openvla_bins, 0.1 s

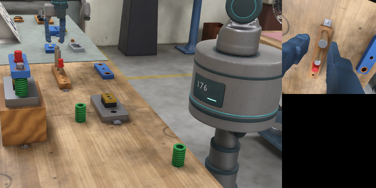R -340 -227 1588, -7 92 38, 94 -7 34, 37. Base. Camera 561, 7 -92 -38

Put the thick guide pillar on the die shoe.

127 136 131 128 128 128 104 128 128 128
